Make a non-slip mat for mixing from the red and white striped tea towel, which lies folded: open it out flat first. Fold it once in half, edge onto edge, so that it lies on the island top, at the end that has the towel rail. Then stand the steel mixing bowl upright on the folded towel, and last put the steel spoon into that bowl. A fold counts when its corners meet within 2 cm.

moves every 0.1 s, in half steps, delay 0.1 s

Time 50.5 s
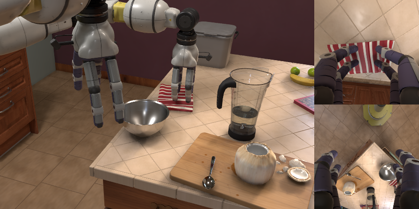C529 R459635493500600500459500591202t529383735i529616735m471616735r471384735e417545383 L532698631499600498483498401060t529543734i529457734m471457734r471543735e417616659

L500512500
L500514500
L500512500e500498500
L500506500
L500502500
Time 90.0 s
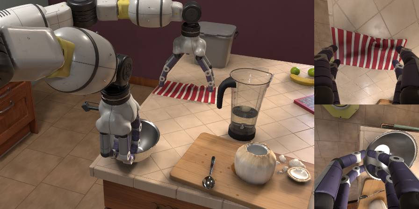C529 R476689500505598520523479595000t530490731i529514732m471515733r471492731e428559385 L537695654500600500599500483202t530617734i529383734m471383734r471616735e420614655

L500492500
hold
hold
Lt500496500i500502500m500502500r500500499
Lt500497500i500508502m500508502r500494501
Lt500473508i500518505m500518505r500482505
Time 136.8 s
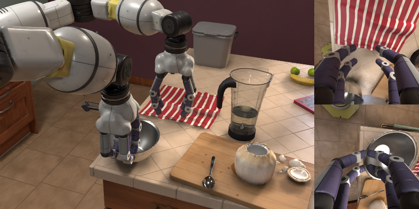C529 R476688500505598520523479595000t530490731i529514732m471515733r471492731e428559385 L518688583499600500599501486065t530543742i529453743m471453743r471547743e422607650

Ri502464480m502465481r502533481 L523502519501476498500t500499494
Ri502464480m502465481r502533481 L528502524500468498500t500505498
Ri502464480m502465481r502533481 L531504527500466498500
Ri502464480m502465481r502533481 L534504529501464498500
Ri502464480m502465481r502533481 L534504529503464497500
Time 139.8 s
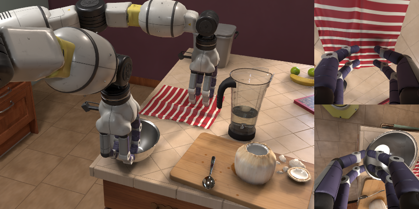C529 R476688500505598520523479595000t530490731i529514732m471515733r471492731e428559385 L551694619502600506532493595050t530538735i529462735m471462735r471538735e434612631

Ri502464480m502465481r502533481 L436488584
Ri502464480m502465481r502533481 L433490588493500504500
Ri502464480m502465481r502533481 L433488588
Ri502464480m502465481r502533481 L433488588493500504500
Ri502464480m502465481r502533481 L431490589
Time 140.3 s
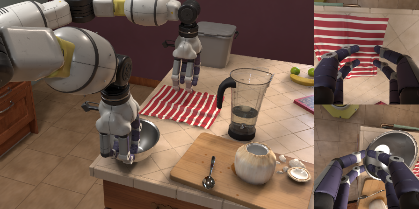C529 R476689500505598520523479595000t530490731i529514732m471515733r471492731e428559384 L532690644502600502532497595050t530538735i529462735m471462735r471538735e413609662

Ri502464480m502465481r502533481 L434490586495500505500
Ri502464480m502465481r502533481 L445500571
Ri502464480m502465481r502533481 L466518545497500503500
Ri502464480m502465481r502533481 L482526521
Ri502464480m502465481r502533481 L494516508
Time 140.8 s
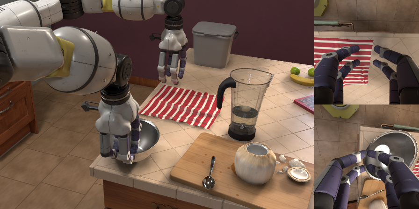C529 R476689500505598520523479595000t530490731i529514732m471515733r471492731e428559385 L520692660501600499532500595050t530538735i529462735m471462735r471538735e402611674

Ri502464480m502465481r502533481
Ri502464480m502465481r502533481
Ri502464480m502465481r502533481
Ri502464480m502465481r502533481 L500504502
Ri502464480m502465481r502533481 L502510500500502502500e503498495
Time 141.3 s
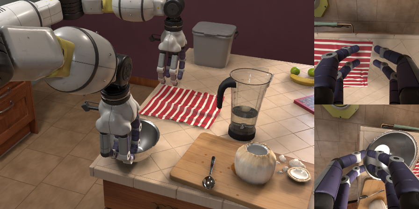C529 R476688500505598520523479595000t530490731i529514732m471515733r471492731e428559385 L519693660501600499532500595050t530538735i529462735m471462735r471538735e402612674

Ri502464480m502465481r502533481 L502520500500506500500e505498497
Ri502464480m502465481r502533481 L502530500500508500500e504506499
Ri502464480m502465481r502533481 L500534500500508500500e500514502
Ri502464480m502465481r502533481 L501530498500506500500
Ri502464480m502465481r502533481 L500522498
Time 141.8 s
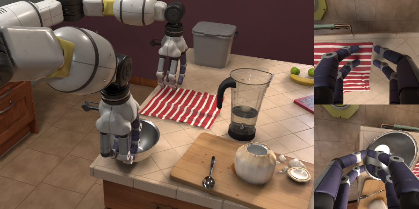C529 R476689500505598520523479595000t530490731i529514732m471515733r471492731e428559385 L520700660500600499538501593050t530538735i529462735m471462735r471538735e403613673

Ri502464480m502465481r502533481 L500512500
Ri502464480m502465481r502533481
Ri502464480m502465481r502533481 L500504502
Ri502464480m502465481r502533481
Ri502464480m502465481r502533481
Ri502464480m502465481r502533481
Ri502464480m502465481r502533481 L500504498t500495500i500505500m500505500r500495500
Ri502464480m502465481r502533481 L497502497500500500500
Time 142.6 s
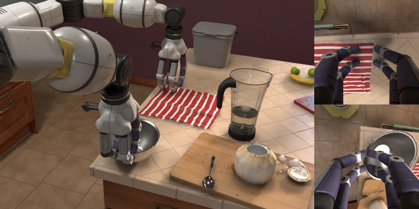C529 R476688500505598520523479595000t530490731i529514732m471515733r471492731e428559385 L520702660500600499538501592050t530538735i529462735m471462735r471538734e403614674

Ri502464480m502465481r502533481 L497502495t500495500i500505500m500505500
Ri502464480m502465481r502533481 L497502495t500495500i500505500m500505500r500495500
Ri502464480m502465481r502533481 L499502494t500495500i500505500m500505500r500495500
Ri502464480m502465481r502533481 L499502494t500495500i500504500m500505500r500495500
Ri502464480m502465481r502533481 L499502494t500495500i500504500m500505500r500495500
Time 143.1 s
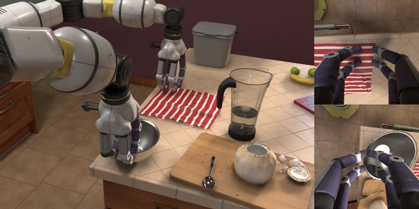C529 R476688500505598520523479595000t530490731i529514732m471515733r471492731e428559385 L519702658500600499538501593033t530529734i529470734m471470734r471530734e402614674

Ri502464480m502465481r502533481 L497502495t500495500i500504500m500505500r500495500
Ri502464480m502465481r502533481 L496502493t500495500i500504500m500505500r500495500
Ri502464480m502465481r502533481 L498502492t500495500i500504500m500505500r500495500
Ri502464480m502465481r502533482 L499502494498500500500t500495500i500504500m500504500r500495500
Ri502464480m502465481r502533482 L497502495t500495500i500504500m500504500r500495500
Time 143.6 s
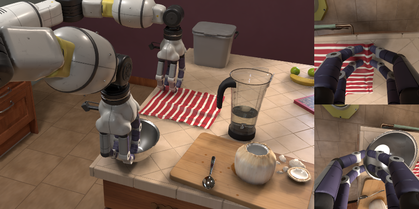C529 R476688500505598520523479595000t530490731i529514732m471515733r471492731e428559385 L518702657500600499538501592020t530522735i529476734m471477734r471524734e402614674

Ri502464480m502465481r502533481 L497502495t500495500i500504500m500504500r500495500
Ri502464480m502465481r502533481 L498502492t500495500i500504500m500504500r500495500
Ri502464480m502465481r502533481 L499502494t500495500i500504500m500504500r500495500
Ri502464480m502465481r502533482 L497502495t500495500i500504500m500504500r500495500
Ri502464480m502465481r502533482 Lt500495500i500504500m500504500r500495500
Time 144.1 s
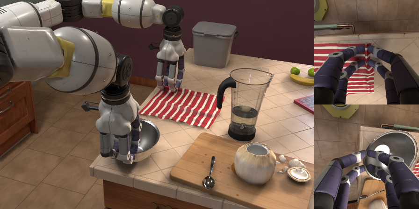C529 R476688500505598520523479595000t530490731i529514732m471515733r471492731e428559385 L518702655500600499538501592007t530514735i529482734m471483734r471516735e402614675

Ri502464480m502465481r502533482 Lt500495500i500504500m500504500r500495500
Ri502464480m502465481r502533481 Lt500495500i500504500m500504500r500495500
Ri502464480m502465481r502533481 Lt500494500i500505500m500505500r500494500
Ri502464480m502465481r502533482 L500504500t500494499m500506499r500493499
Ri502464480m502465481r502533482 L500502498t500498499i500501499m500503499r500497499
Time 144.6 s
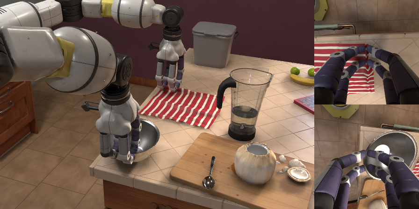C529 R476688500505598520523479595000t530490731i529514732m471515733r471492731e428559385 L517701655500600499538501592001t530510736i529484735m471486736r471512736e401614675

Ri502464480m502465481r502533482 L499496496t500492497i500508497m500509497r500491496
Ri502464480m502464481r502533481 L495486489502500500500t500489495i500514495m500514494r500486494
Ri502464480m502464481r502533481 L490472476505500497500t500486494i500518493m500518492r500482492
Ri502464480m502465481r502533482 L483470455509500496500
Ri502464480m502465481r502533482 L476476436515498494500
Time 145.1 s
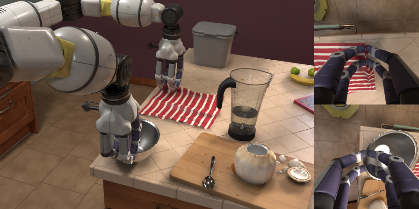C529 R476688500505598520523479595000t530490731i529514732m471515733r471492731e428559385 L516698652501600501538499592000t530509736i529484735m471486736r471511736e400613675

Ri502464480m502465481r502533482 L472486420519498493500
Ri502464480m502464481r502533482 L468490411523498492500e507470488
Ri502464480m502464481r502533482 L468492409527498491500
Ri502464480m502464481r502533482 L468494409529498491500
Ri502464480m502464481r502533481 L469498415529498493500
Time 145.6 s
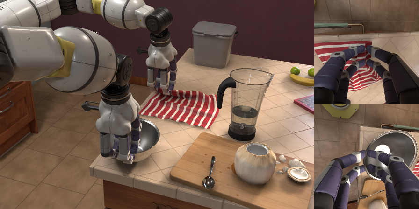C529 R476688500505598520523479595000t530490731i529514732m471515733r471492731e428559385 L509694631510597521535476591000t530509736i529484735m471486736r471511736e400605674

Ri502464480m502465481r502533481 L469500417529498493500
Ri502464480m502465481r502533482 L472502418529498493500e554472435
Ri502464480m503464481r502533482 L472506420531498492500e560472426
Ri502464480m503464481r502533482 L474508426531498492500e564480416
Ri502464480m503464481r502533481 L475508432529498493500e563486413
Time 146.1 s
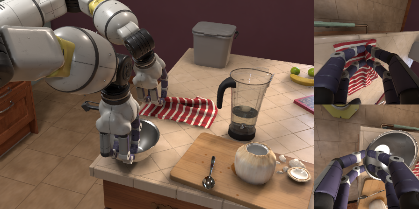C529 R476688500505598520523480595000t530490731i529514732m471515733r471492731e428559385 L500693608521583552528444578000t530509736i529484735m471486736r471511736e416597655

Ri502464480m503464481r502533481 L479508441525498494500
Ri502464480m503464481r502533482 L485506456519498495500
Ri502464480m503464481r502533482 L491504473510500500500
Ri502464480m503464481r502533482 L498502490502500501500
Ri502464480m503464481r502533481
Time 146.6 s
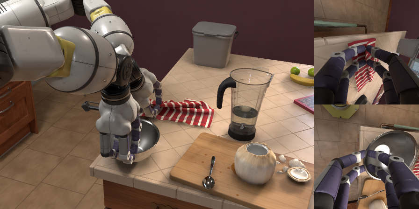C529 R476688500505598520523479595000t530490731i529514732m471515733r471492731e428559385 L496694597525571566524429567000t530509736i529484735m471486736r471511736e425596641

Ri502464480m503464481r502533481
Ri502464480m503464481r502533482
Ri502464480m503464481r502533482 L500500500t500491495i500514494m500514494r500486493
Ri502464480m503464481r502533482 L500500498t500505498i500500497m500499497r500501497
Ri502464480m503464481r502533482 L499502496t500522499i500485499m500483499r500519499
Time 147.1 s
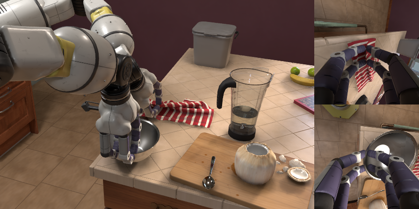C529 R476688500505598520523479595000t530490731i529514732m471515733r471492731e428559385 L496694597524571566524430567000t530510736i529484735m471486735r471512736e425596641

Ri502464480m503464481r502533482 L499502496t500526499i500479500m500477500r500525499
Ri502464480m503464481r502533482 L497502497t500522500i500480501m500479501r500523500
Ri502464480m503464481r502533482 L497502495t500509500i500490501r500512500
Ri503464480m503464481r502533482 L499502494t500502500i500497500r500504500
Ri503464480m503464481r502533482 L499500494m500499500
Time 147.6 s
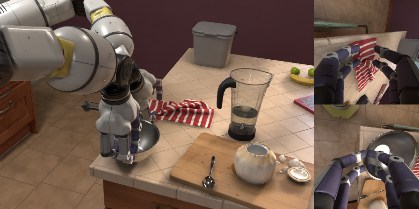C529 R476688500505598520523479595000t530490731i529514732m471515733r471492731e428559385 L495695596524571566524430567048t530537735i529463735m471463735r471537734e425597640

Ri503464480m503464481r502533482 L498494492
Ri503464480m503464481r502533482 L497482488e501478485
Ri503464480m503464481r502533482 L497468486e495452479
Ri503464480m503464481r502533482 L499456488496496501500e490450484
Ri503464480m503464481r502533482 L509456502488492503500e485470506
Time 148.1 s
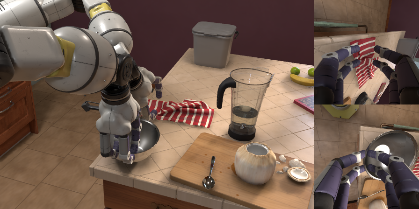C529 R476688500505598520523479595000t530490731i529514732m471515733r471492731e428559385 L495690593524571566524430567048t530537734i529463734m471463735r471537734e425591637

Ri503464480m503464481r503533482 L524466521481486507500
Ri503464480m503464481r503533482 L534476537475480506500
Ri503464480m503464481r503533482 L540480546473478507500
Ri503464480m503464481r503533482 L540486546472478505500
Ri503464480m503464481r503533482 L541490541474476502500
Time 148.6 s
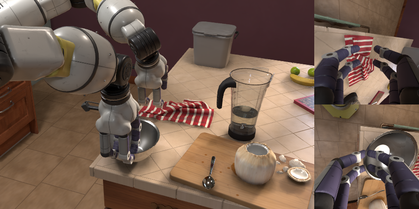C529 R476688500505598520523479595000t530490731i529514732m471515733r471492731e428559385 L502682600510584553515446583048t530537734i529463734m471463735r471537734e420589644

Ri503464480m503464481r503533482 L541496540477474497500
Ri503464480m503464481r503533482 L539502534480472495500
Ri503464480m503464481r503533482 L539504532482472492500
Ri503464480m503464481r503533482 L541506531481472490500
Ri503464480m503464480r503533481 L538506530481472490500
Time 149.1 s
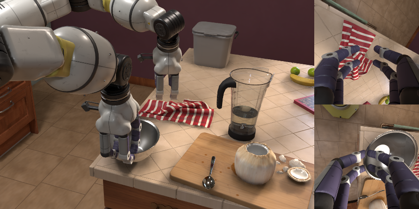C529 R476688500505598520523479595000t530490731i529514732m471515733r471492731e428559385 L512682609499594534490466594048t530537734i529463734m471463735r471537734e419595650

Ri503464480m503464480r503533481 L538506530482470492500
Ri503464480m503464481r503533482 L538508530482470492500
Ri503464480m503464481r503533482 L539506532482472492500
Ri503464480m503464481r503533482 L537508532482472492500
Ri503464480m503464481r503533482 L538506530482470492500e493512512
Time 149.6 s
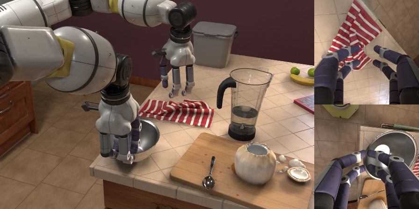C529 R476688500505598520523479595000t530490731i529514732m471515733r471492731e428559385 L524684617497599513459487590048t530537734i529463734m471463735r471537734e419602653

Ri503464480m503464480r503533481 L536512528484472492500
Ri503464480m503464480r503533481 L533518527485474491500
Ri503464480m503464480r503532482 L523528519490482492500
Ri503464480m503464480r503532482 L514530513495490495500
Ri503464480m503464480r503532482 L505522503497496497500
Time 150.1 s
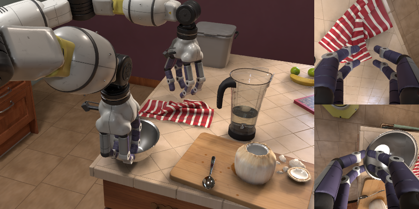C529 R476688500505598520523479595000t530490731i529514732m471515733r471492731e428559385 L531689622499600500441499581048t530537734i529463734m471463735r471537734e418606655

Ri503464480m503464480r503532482 L502508500
Ri503464480m503464480r503532482 L500500500
Ri503464480m503464480r503532482
Ri503464480m503464480r503532482
Ri503464480m503464480r503532482 L502504500499502502500
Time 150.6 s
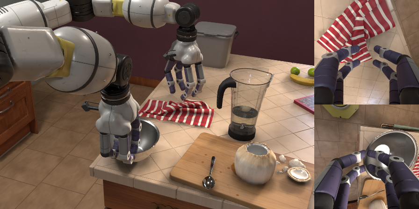C529 R476688500505598520523479595000t530490731i529514732m471515733r471492731e428559385 L531691622500600500440501580048t530537734i529463734m471463735r471537734e418608656

Ri503464480m503464480r503532482 L502508501497502505500
Ri503464480m503464480r503532482 L503514505493504512500
Ri503464480m503464480r503532482 L507522511488508519500
Ri503464480m503463480r503532482 L509530510485510522500
Ri503464480m503463480r503532482 L508530506488508519500
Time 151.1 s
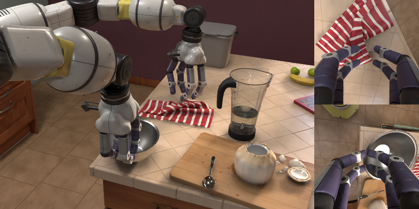C529 R476688500505598520523479595000t530490731i529514732m471515733r471492731e428559385 L532695623487599490445501584048t530537734i529463734m471463735r471537734e426613646

Ri503464480m503463480r503532482 L503526505493506514500
Ri503464480m503463480r503532482 L500522502498504507500
Ri503464480m503463480r503532483 L500516502
Ri503464480m503463480r503532483 L500510502
Ri503464480m503463480r503532483 L502506500502500500500
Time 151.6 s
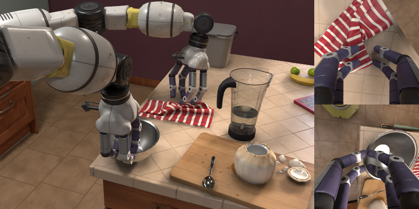C529 R476688500505598520523479595000t530490731i529514732m471515733r471492731e428559385 L532700624480597486448501585048t530537734i529463734m471463735r471536734e431618638

Ri503464480m503463480r503532483 L502506500
Ri503464480m503463480r503532483 Lr500500501
Ri503464480m503463480r502531483
Ri503464480m503463479r502531482
Ri503464480m503463479r502531482 L502506500t500495500i500505500m500505500r500496500
Ri503464480m503463480r502531483 L501506498496500499500
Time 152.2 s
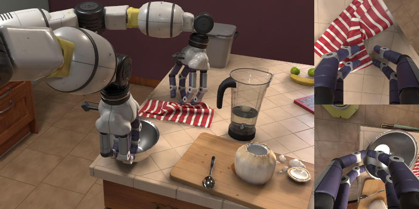C529 R476688500505598520523479595000t530490731i529514732m471515733r471492730e428559385 L532700624480597487448501585048t530537734i529463734m471463734r471537734e431618638

Ri502464480m503463479r502531483 L503506495493498498500t500495500
Ri502464480m503463479r502531483 L503506495t500495500i500505500m500505500r500496500
Ri502464480m503463479r502531483 L504508493t500495500i500505500m500505500
Ri502464480m503463479r502531483 L506508490t500495500r500501500
Ri502464480m502463479r502531483 L504508491t500495500i500505500m500505500r500501500
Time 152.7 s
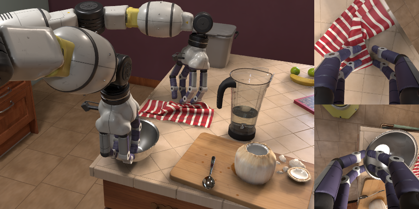C529 R476688500505598520523479595000t530490731i529514732m471515733r471493730e428559385 L533700623482597485447503584031t530528734i529471734m471471734r471535734e431618638

Ri502464480m502463479r502531483 L502508493t500496500i500505500m500505500
Ri502464480m502463479r502531483 L502506493496502499500t500496500r500501500
Ri502464480m502462479r502531483 L504506491t500496500i500505500m500505500
Ri502464480m502462479r502531484 L504508493496500499500t500496500i500505500m500505500r500501500
Ri502464480m502462479r502531484 L504508493t500496500r500501500
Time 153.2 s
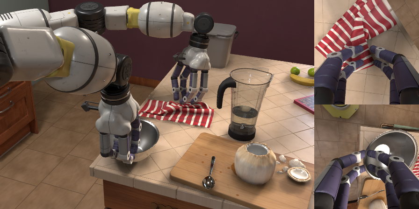C529 R476688500505598520523479595000t530490731i529514732m471515733r471493730e428559385 L534700621482597485447503585017t530521734i529478734m471478734r471541734e431618638

Ri502464480m502462479r502530484 L502508493t500496500i500505500m500505500
Ri502464480m502462479r502530484 L504508493496500499500t500496500i500505500m500505500r500501500
Ri502464480m502462479r502530484 L504506493t500496500i500505500m500505500r500501501
Ri502464480m502462479r502530484 Lt500496500i500505500m500505500r500501501
Ri502464480m502462479r502530484 L501508496t500496500i500505500m500505500r500501500
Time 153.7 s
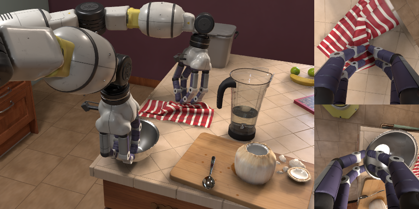C529 R476688500505598520523479595000t530490731i529514732m471516733r471493730e428559385 L535699620483597484446504584004t530515734i529485734m471485734r471546734e432618637

Ri502464480m502462478r502530484 Lt500496500i500505500m500505500
Ri502464480m502462478r502530484 Lt500496500i500505500m500505500
Ri502464480m502462478r502530484 Lt500495500i500506500m500505500r500501501
Ri502464480m502462478r502530484 Lt500494500i500506499m500505500
Ri502464480m502462478r502530484 Lt500498499i500504499m500501500r500500501
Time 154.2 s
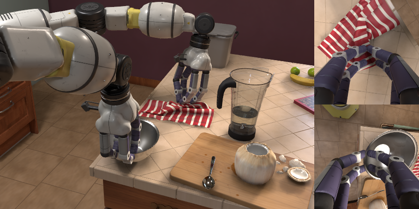C529 R476688500505598520523479595000t530490731i529514732m471516733r471493730e428559385 L535700620483597485447504584000t530511735i529489736m471491735r471548734e432618637

Ri502464480m502462478r502530484 Lt500494497i500509496m500505498r500494500
Ri502464480m502462478r502530484 Lt500490496i500515494m500510496r500488499
Ri502464480m502462478r502530484 L501506498t500487495i500519492m500513494r500484498
Ri502464480m502462478r502530484 L501504498501502504500i500518492
Ri502464480m502462478r502529485 L501502498503502505500i500519492m500506497
